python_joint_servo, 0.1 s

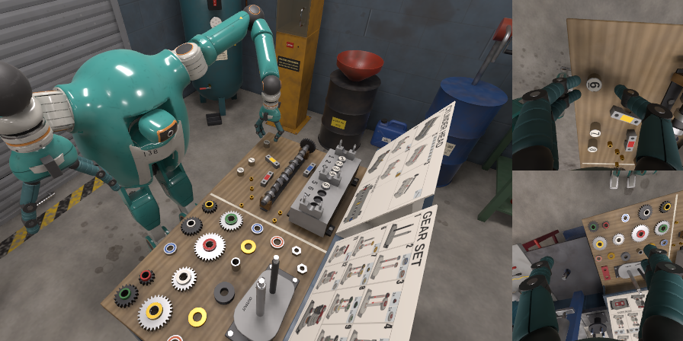R joints 125 85 -84 96 -62 107 131, 418 -319 1205, 0 0 -100, 0 100 0, 126, tips 0 -75 146, 12 74 147, -12 74 147. L joints 102 114 -120 133 -96 59 48, 268 420 876, 0 0 -100, 98 19 0, 49, tips 0 34 145, 12 -32 147, -12 -32 147. Torso joints 471. Base. Camera 901 -342 1629, -49 53 -70, 73 69 1
right.servo_j([2.186, 1.485, -1.461, 1.672, -1.083, 1.869, 2.280])
right.gripper.move(0.126)
right.move_thumb(0.000, -0.075, 0.146)
right.move_index(0.012, 0.074, 0.147)
right.move_middle(-0.012, 0.074, 0.147)
left.servo_j([1.787, 1.983, -2.091, 2.317, -1.673, 1.029, 0.842])
left.gripper.move(0.049)
left.move_thumb(0.000, 0.034, 0.145)
left.move_index(0.012, -0.032, 0.147)
left.move_middle(-0.012, -0.032, 0.147)
torso.move(0.471)
base.move(0.000, 0.000, 0.000)

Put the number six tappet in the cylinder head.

left.servo_j([1.760, 1.954, -2.107, 2.316, -1.707, 0.989, 0.875])
left.gripper.move(0.038)
left.move_thumb(0.000, 0.029, 0.145)
left.move_index(0.012, -0.027, 0.147)
left.move_middle(-0.012, -0.026, 0.147)
